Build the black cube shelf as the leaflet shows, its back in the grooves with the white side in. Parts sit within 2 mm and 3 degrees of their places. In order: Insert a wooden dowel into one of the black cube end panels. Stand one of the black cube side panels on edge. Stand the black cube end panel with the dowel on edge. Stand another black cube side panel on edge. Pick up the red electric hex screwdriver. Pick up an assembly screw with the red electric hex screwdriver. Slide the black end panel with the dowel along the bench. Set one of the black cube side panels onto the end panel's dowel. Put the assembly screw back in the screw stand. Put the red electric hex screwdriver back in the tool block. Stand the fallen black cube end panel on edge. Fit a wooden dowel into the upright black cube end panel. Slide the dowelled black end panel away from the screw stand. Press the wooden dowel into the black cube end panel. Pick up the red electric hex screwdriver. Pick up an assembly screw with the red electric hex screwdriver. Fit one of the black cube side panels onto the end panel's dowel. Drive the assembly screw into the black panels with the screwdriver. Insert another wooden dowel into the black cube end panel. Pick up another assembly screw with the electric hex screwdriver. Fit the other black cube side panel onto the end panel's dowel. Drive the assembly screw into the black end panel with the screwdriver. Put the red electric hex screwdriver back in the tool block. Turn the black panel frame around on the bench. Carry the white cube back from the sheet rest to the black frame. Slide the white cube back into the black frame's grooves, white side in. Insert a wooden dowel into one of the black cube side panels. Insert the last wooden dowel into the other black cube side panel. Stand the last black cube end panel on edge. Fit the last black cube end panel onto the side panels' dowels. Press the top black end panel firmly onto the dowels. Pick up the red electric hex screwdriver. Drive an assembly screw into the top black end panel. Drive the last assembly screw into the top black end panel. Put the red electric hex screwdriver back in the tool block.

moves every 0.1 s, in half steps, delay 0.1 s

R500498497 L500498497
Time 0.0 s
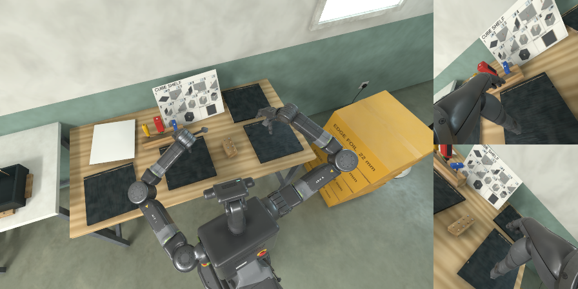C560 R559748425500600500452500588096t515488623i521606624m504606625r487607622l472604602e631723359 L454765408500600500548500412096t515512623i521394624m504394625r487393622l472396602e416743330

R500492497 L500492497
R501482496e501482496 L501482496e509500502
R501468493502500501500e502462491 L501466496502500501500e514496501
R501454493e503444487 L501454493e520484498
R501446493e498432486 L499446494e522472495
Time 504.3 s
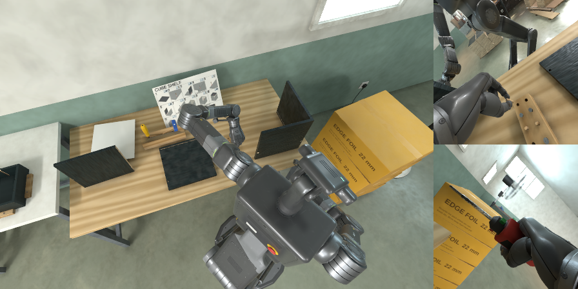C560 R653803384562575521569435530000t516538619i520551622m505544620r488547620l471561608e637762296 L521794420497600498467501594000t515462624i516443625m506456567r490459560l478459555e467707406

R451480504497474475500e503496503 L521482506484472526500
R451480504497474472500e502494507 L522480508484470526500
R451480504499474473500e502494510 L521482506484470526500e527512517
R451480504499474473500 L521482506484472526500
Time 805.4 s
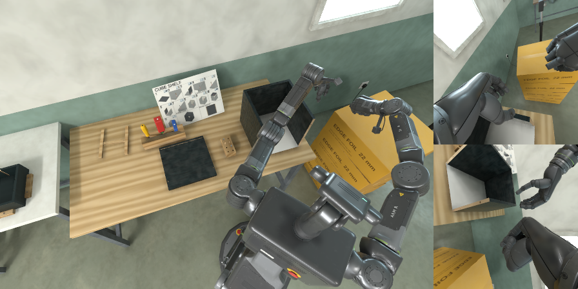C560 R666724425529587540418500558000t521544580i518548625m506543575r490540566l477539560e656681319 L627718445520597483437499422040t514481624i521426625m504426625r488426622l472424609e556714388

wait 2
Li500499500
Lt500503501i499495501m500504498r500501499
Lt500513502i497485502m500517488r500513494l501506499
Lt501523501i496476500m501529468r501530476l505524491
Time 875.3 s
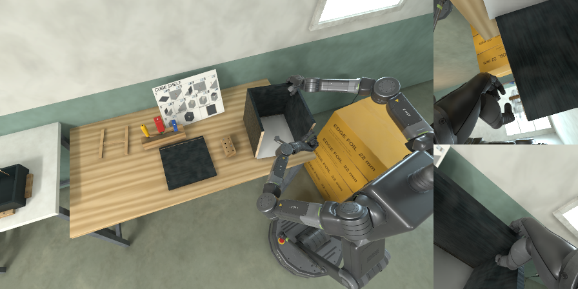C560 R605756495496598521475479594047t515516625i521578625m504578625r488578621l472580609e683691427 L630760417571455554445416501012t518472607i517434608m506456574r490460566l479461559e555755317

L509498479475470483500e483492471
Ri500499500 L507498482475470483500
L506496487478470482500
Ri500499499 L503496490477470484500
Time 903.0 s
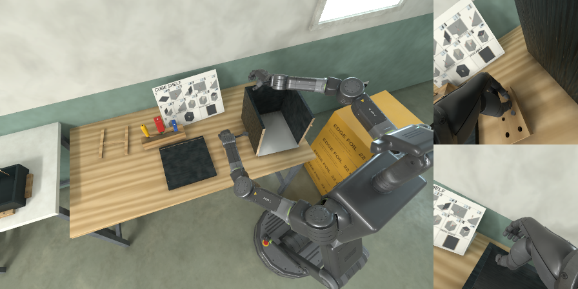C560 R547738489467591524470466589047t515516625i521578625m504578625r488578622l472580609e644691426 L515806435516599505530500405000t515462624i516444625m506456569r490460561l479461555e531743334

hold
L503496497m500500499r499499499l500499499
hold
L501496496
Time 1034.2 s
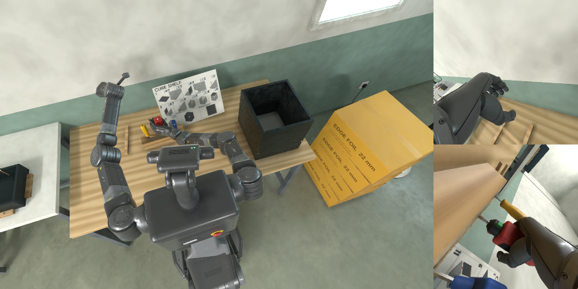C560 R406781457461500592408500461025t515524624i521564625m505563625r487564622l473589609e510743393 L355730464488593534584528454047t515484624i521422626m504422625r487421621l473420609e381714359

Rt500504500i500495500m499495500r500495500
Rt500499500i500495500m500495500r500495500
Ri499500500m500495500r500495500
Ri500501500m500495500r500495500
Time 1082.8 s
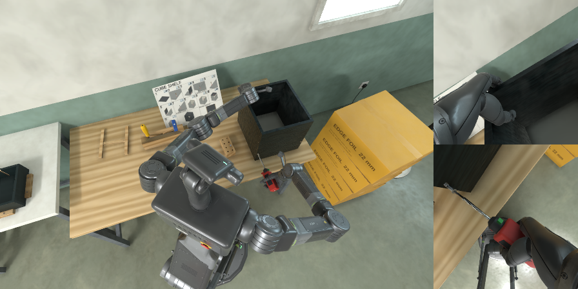C560 R560806366416552481546584528000t519538619i520551621m506531598r490537610l476547600e609737294 L543756483514596525523521405048t515484625i521422625m504422626r487422621l473419609e477722401

Li500509499
hold
hold
hold
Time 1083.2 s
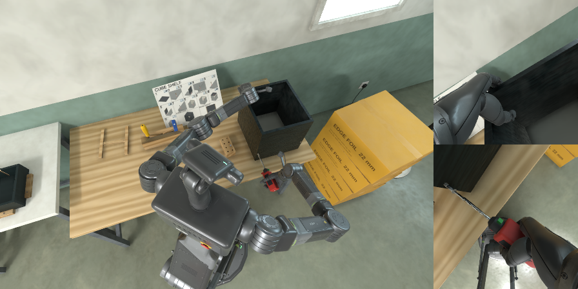C560 R560806366416552481546584528000t519538619i520551621m506531598r490537610l476547600e609737294 L543756483514596525523521405048t515484625i521422625m504422626r487422621l473419609e477722401

hold
hold
hold
Li500508499
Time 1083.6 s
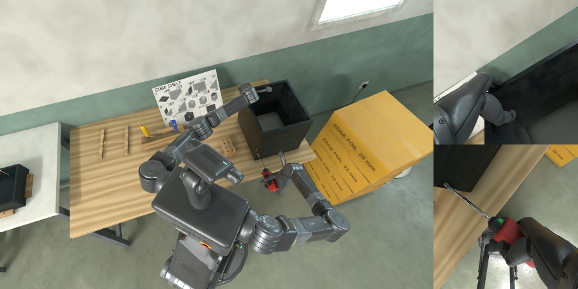C560 R560806366416552481546584528000t519538619i520551621m506531598r490537610l476547600e609737294 L543756483514596525523521405048t515484625i521422625m504422626r487422621l473419609e477722401

hold
L504498495
R498494506 L507498495
hold
R497494507 L505498494500502500500
hold
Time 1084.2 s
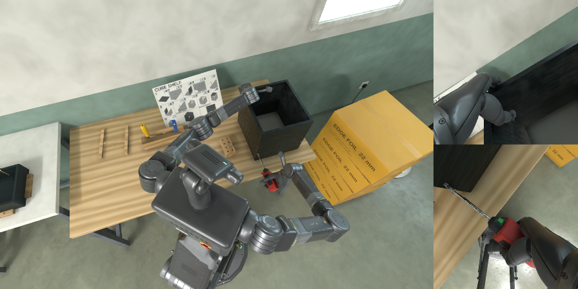C560 R560806366416552481546584528000t519538619i520551621m506531598r490537610l476547600e609737294 L543756483514596525523521405048t515484625i521422625m504422626r487422621l473419609e478722400

R495494509
R495494509
R496494512
L503500493m501501499
R496494512
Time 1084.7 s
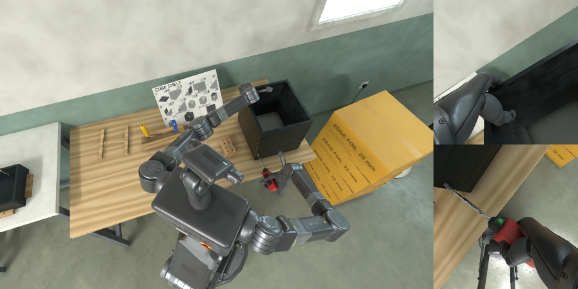C560 R559806366416551482546584528000t519538619i520551621m506531598r490537610l476547600e609737295 L543756483514596525523521405049t515484625i521421625m504421626r487421621l473419609e478722400

Li500510499r500500501
R494492513 Li500511499
R494492513 Lm500503499
Li500512499r500501500
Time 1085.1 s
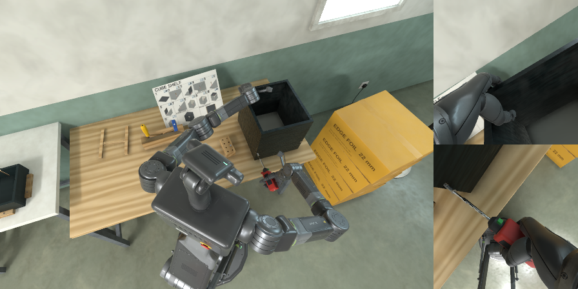C560 R559806367416552482546584528000t519538619i520551621m506531598r490537610l476547600e609737295 L543756483514596525523521405050t515484624i521419625m505420625r487420622l473419609e478722400

R496492515 Li500513499
R495492516 Lm499504500r500502500
R495492516 Ll499500500
R495492516 Li499514498m499505499r500502499
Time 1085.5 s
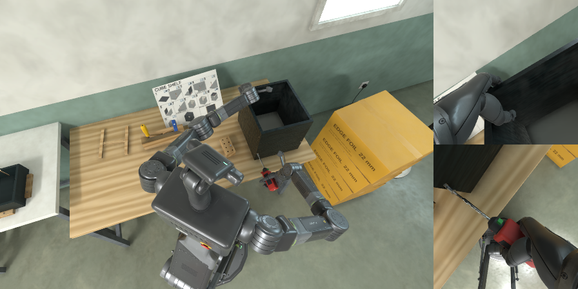C560 R559806367416552482546584528000t518538619i520551621m505531598r490537610l476548600e609737295 L543756483514596525522521405050t515484624i522419626m504420626r487420622l473419609e478722400

R495492516 Li499515498m500505499
R496492517 Lm500506499
R495492519 Li500516498
Lr500503500
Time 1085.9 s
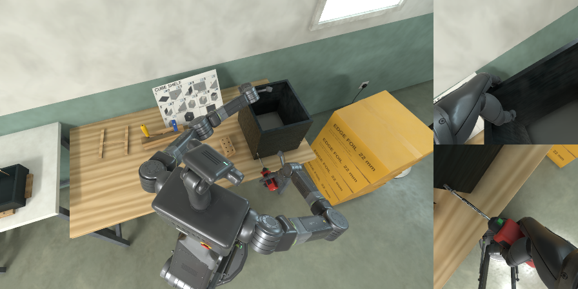C560 R559806368416552482546584529000t518537619i520551621m505531598r490537610l476548600e609738296 L543756483514596525522521405050t515484624i521419626m504420626r487420621l472419609e478722400

R495490519 Li500517498m500506499
R495490519 Li499517497m500507498
R494490521 Li499518497l500501500
hold
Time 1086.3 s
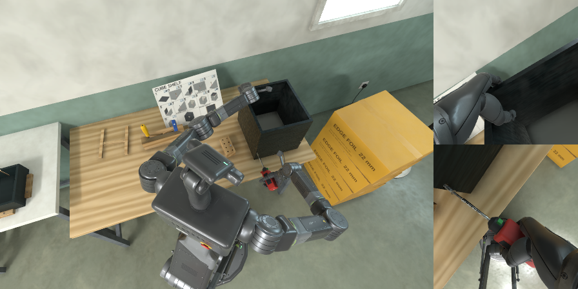C560 R559807368416552483546584529000t518537619i520551621m505531598r490537610l476548600e609738296 L543756484514596525522521405050t515484624i521419625m504420626r487420622l472419609e478722400

Li499519497m500508498
R496490520 Lr500504499
Ll501501501
L507500482i499520497
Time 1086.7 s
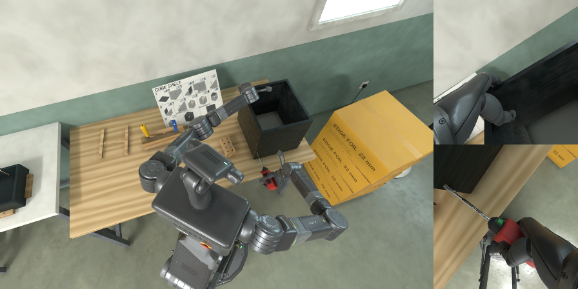C560 R559807368416552483546584529000t518537619i520550621m505531598r490537610l476548600e609738296 L543756484514596525522521405050t515484624i521419625m504420625r487421622l472419609e478722401

Li499520496m500509498r501504500
Li499521496l500501500
hold
Li499522496m500510498
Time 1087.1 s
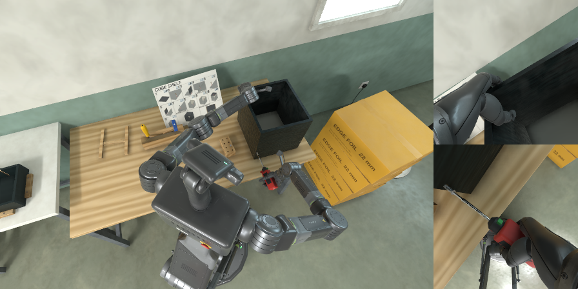C560 R558807369416552483546584529000t518537619i520550621m505531598r490537610l476548600e609738296 L543756484514596525522521405050t515484624i521419625m504420625r488421622l473419610e477722401

Lr500504499
Ll500501499
Li500523496
hold
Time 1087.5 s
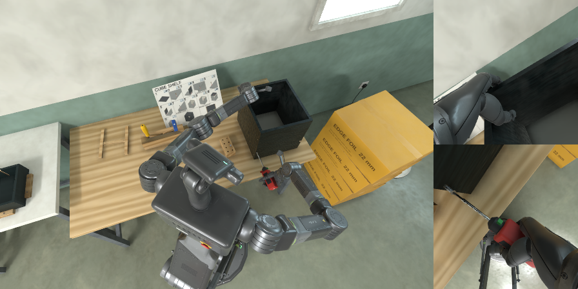C560 R558807369416552483546584529000t518537619i520550621m505531598r490537610l476548600e609738296 L543756484514596525522521405050t515484624i521420625m504420625r488421622l472419609e477722401

Lm501510498
Li499524495
Lm500510498
hold
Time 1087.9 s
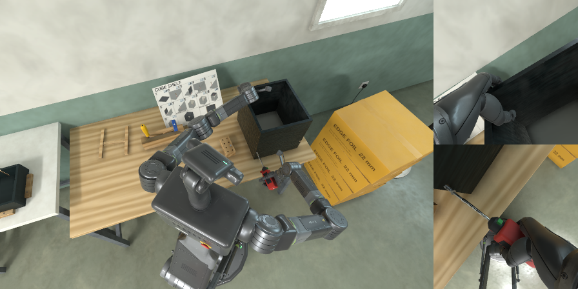C560 R558807369416552482546584529000t518537619i520550621m505531598r490537610l476548600e608738296 L542756484513596525523522405049t515484624i522420625m505421625r488421621l473420609e477722401

Li499524495m500510497l500500501
hold
Li499525495m500511497r500504500
hold
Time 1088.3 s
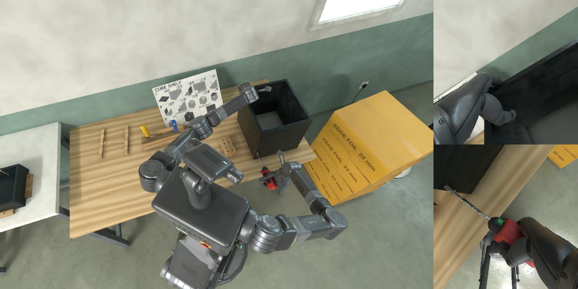C560 R558807369416552482546584529000t518537619i520550621m505531598r490537610l476548600e608738296 L542756484513596525523522405049t515484624i521420625m504421625r488421621l472419609e477722401

hold
hold
hold
Lr500502499
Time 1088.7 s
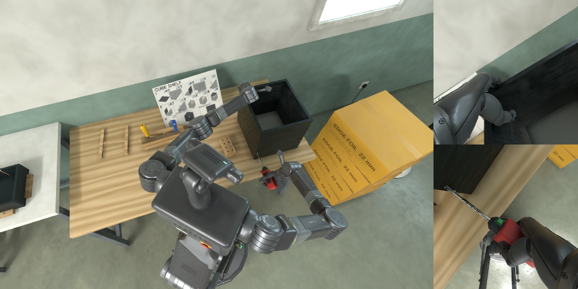C560 R558806369416552482546584529000t518537619i520551621m505531598r490537610l476548600e608738296 L542756484513596525523522405048t515484624i521421625m504422625r487422622l473420610e477722401

hold
Li499525494
Lm500509498r500502500
hold
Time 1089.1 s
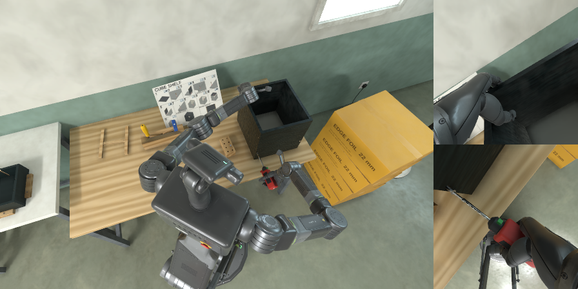C560 R558806369416552482546584529000t518537619i520551621m505531598r490537610l476548600e608738297 L542756484513596525523522405048t515484624i521421625m504422625r487422621l473420610e477722401

Lr500501500
Lm501509498
hold
hold
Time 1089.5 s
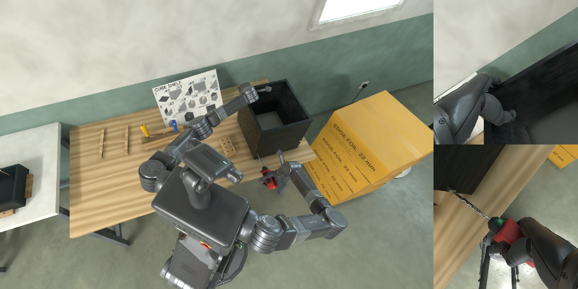C560 R558806369417552482546584529000t518537619i520551621m505531598r490537610l476548600e608738297 L542756484513596525523522405048t515484625i520422625m504422625r487422621l473420610e477722401

hold
Li500524494m500508498r501500500
hold
hold
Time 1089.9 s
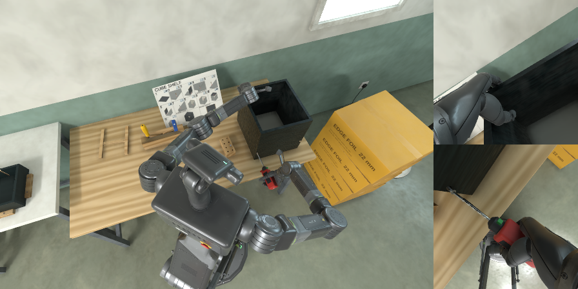C560 R558806369417552482546584529000t518538619i520551621m505531598r490537610l476548600e608738297 L542756484513596525523522405047t515484625i521422625m504423625r488422621l473420610e477722401

Lm501507498r500499500
Li500524495
hold
Li500523495
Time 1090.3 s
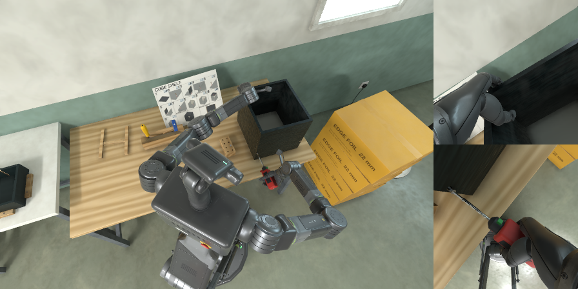C560 R558806369417552482547584529000t518538619i520551621m505531598r490537610l476548600e608738297 L542756484513596525523522405047t515484625i521422625m504423625r488421621l473420610e477722401

Lm500506499
hold
Lm500505499
Li499522495
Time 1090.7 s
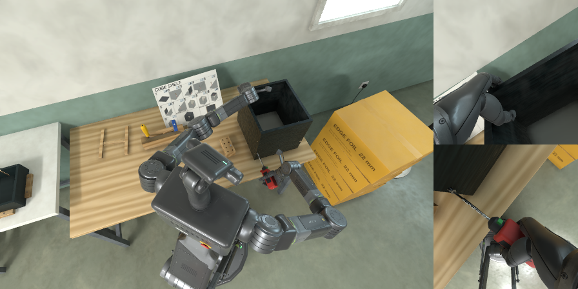C560 R558806370417553482547584529000t518538619i520551621m505531598r490537610l476548600e608738297 L542756484513596525523522405047t515484625i522423625m504423625r488421621l473420610e477722401

R497492507
Lm500504499
hold
Rr500497497 Lm499504499
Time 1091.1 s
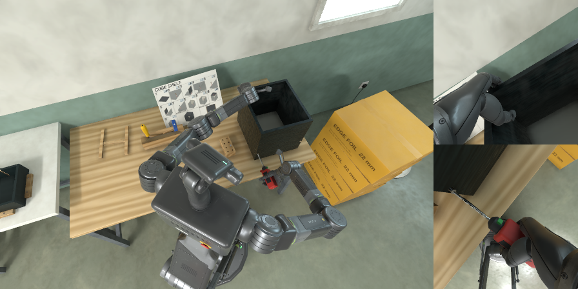C560 R558806370417553482547584529000t518538619i520551621m505531598r490537610l476548600e608738297 L542756484513596525523522405047t515484625i522423625m504423625r488421621l473420610e477722401

Rr500496496 Li499521495
Rr500496495 Lm500503499
Rr500497497
Rr500498498
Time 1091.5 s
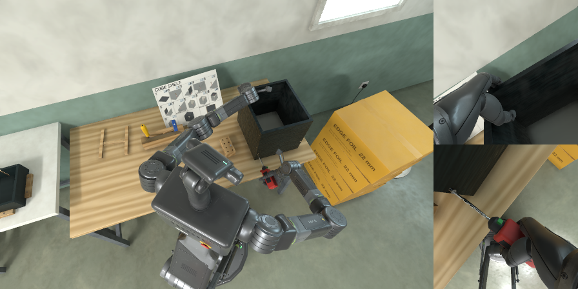C560 R558806370417553482547584529000t518538619i520551621m505531598r490535607l476547600e608738297 L543756484513596525523522405047t515484625i521423625m504423625r488421621l473420610e477722401

Li499520496m500502499
hold
hold
hold
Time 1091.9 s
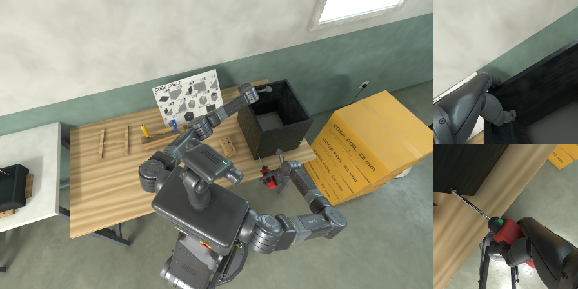C560 R558806370417553482547584529000t518538619i520551621m505531598r490535607l476547600e608738297 L543756483513596525523522405047t515484625i520423625m504423625r488421621l473420610e477722401

Li500519496m500502500
hold
Lm501501500
hold
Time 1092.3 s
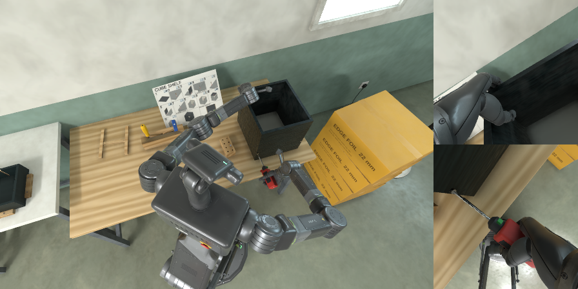C560 R558806370417553482547583529000t518538619i520551621m505531598r490535607l476547600e608738298 L543756483513596525523522405047t515484625i520423625m504423625r488421621l473420610e477722401

Li500518496
hold
Lm500501500
hold
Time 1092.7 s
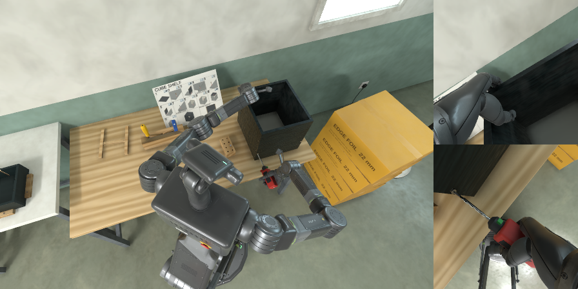C560 R558806370417553482547583529000t518538619i520551621m505531598r490535607l476547600e608738298 L543756483513596525523522405047t515484625i520423625m504423625r488421621l473420610e477722401

Li501517497m499500500
hold
hold
Li500516497
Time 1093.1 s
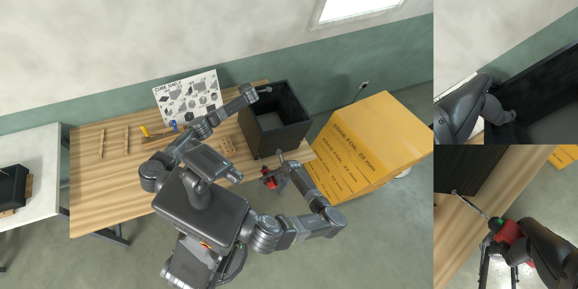C560 R558806370417553482547583529000t519538619i520551621m505531598r490535607l476547600e608738298 L543756483513596525523522405047t515484625i521423625m504422625r488421621l473420610e477722401

Li499516497m500499500
hold
hold
Li500515497
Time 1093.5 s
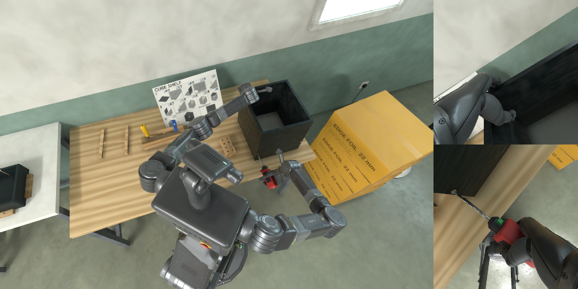C560 R558806370417553482547583529000t519538619i520551621m505531598r490535607l476547600e608738298 L543756483513596525523522405047t515484625i521423625m503422625r488421621l473420610e477722400

hold
hold
hold
Li499514498
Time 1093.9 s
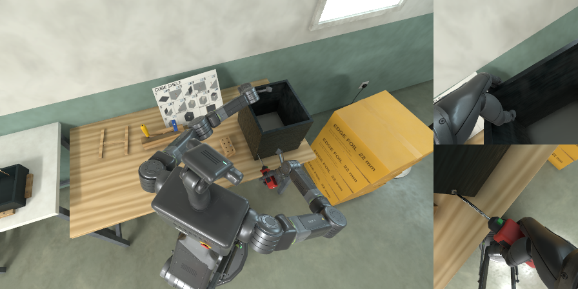C560 R558806370417553482547583529000t519538619i520551621m505531598r490535607l476547600e608738298 L543756483513596525523522405047t515484625i521423625m503421625r488421621l473420610e477722400

hold
hold
Li500514498
hold
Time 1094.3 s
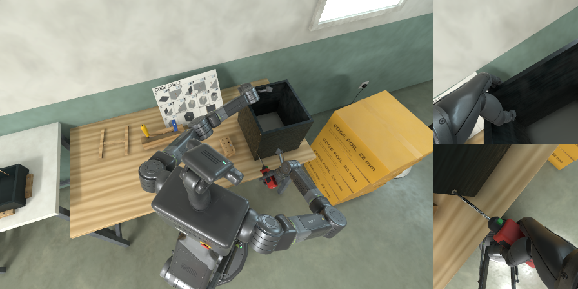C560 R558806370417553482547583529000t519538619i520551621m505531598r490535607l476547600e608738298 L543756483514596525523522405048t515484625i520423625m503421625r488421621l473420610e477722400

hold
Li500513498
hold
hold
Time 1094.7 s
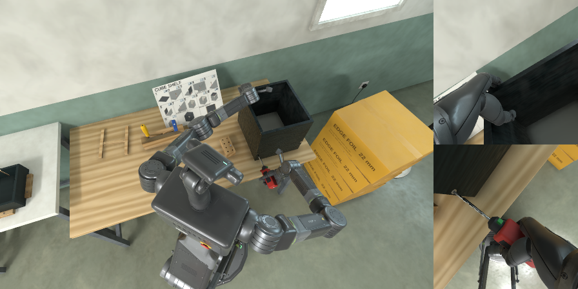C560 R558806370417553482547583529000t519538619i520551621m505531598r490535607l476547600e608738298 L543756483514596525523521405048t515484625i521423625m503421625r488421621l473420610e477722400

hold
hold
hold
Li501512498
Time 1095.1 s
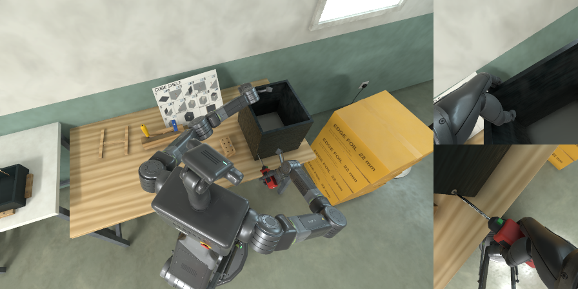C560 R558806370417553482547583529000t519538619i520551621m505531598r490535607l476547600e608738298 L543756483514596525523521405048t515484625i521423625m503421625r488421621l473420610e477722400

hold
hold
hold
hold
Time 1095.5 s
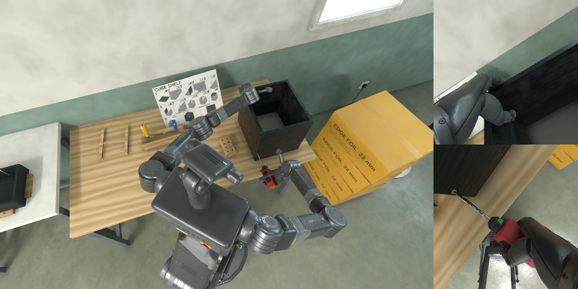C560 R558806370417553482547583529000t519538619i520551621m505531598r490535607l476547600e608738298 L543756483514596525523521405048t515484625i522423625m503421625r488421621l473420610e477722400

Li499511498
hold
hold
hold
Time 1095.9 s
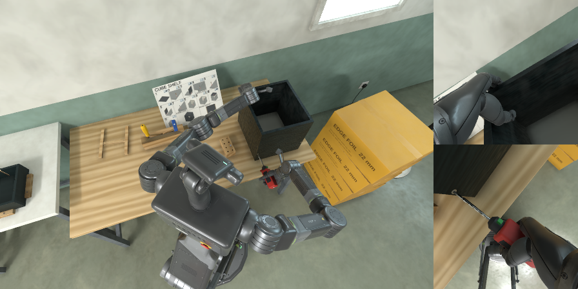C560 R558806370417553482547583529000t519538619i520551621m505531598r490535607l476547600e608738298 L543756483514596525523521405048t515484625i521422625m503421625r488421621l473420610e477722400

hold
hold
R496494505 Li500511498
R495494506
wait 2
R495494509
R494492511 Li499511499
R494492511 Lm501501500
R493492512
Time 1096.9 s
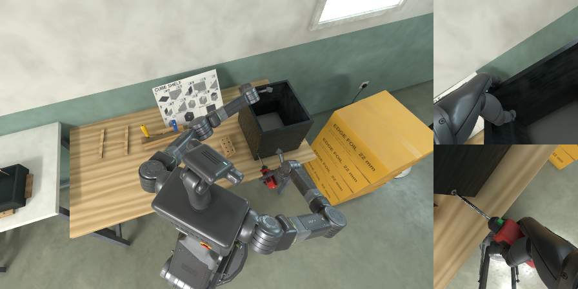C560 R558806370417553482547584529000t518538619i520551621m505531598r490535607l476547600e608738298 L544756482514596525523521405049t515484625i521421625m504421625r488421621l473420610e478722400

R494492513
R493492515 Li500513498
R495492516 Lm500502500r499501500
R493492518 Li500514498m500503500
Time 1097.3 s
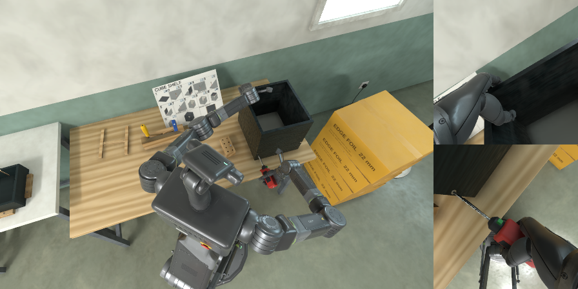C560 R558806371417553482547583529000t518538619i520551621m505531598r490535607l476547600e608738299 L544756483514596525522521405050t515484624i521420625m504420626r488420621l473419610e478722400

hold
Li499515498l500500499
Li499516498m500504499
hold
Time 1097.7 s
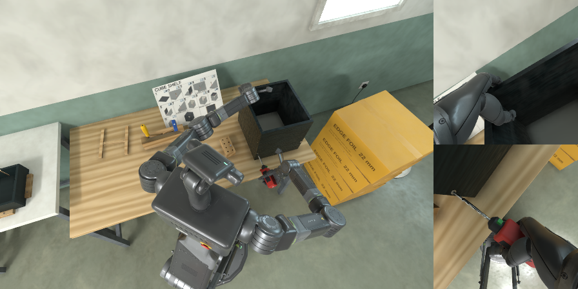C560 R558806371417553483547583529000t518538619i520551621m505531598r490535607l476547600e608738299 L543756483514596525522521405050t515484624i521420625m504420626r487420622l473419609e478722400

Li499517498m500505499
Lr501502500
hold
Li499518497m500505499l500500501
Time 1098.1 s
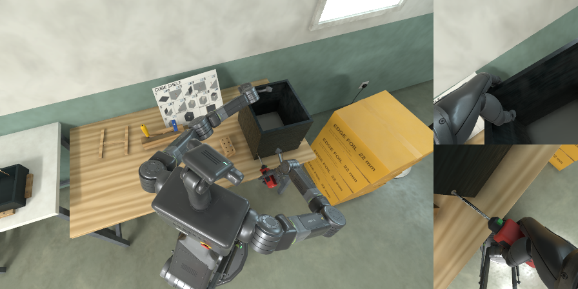C560 R558806372417554483548583529000t518538619i520551621m505531598r490535607l476547600e608738299 L543756483514596525522521405050t515484624i521420626m504420626r487420622l473419609e477722400

Lm500506499
Li499519497m500506498
Lr500503500
hold
Li499519497m500506499
Li499520497
Lm500507499
Li499520496
hold
Li499520496
R495490509497500507500 L506498487i499520496
R497492507497500503500 L504498488m500507498
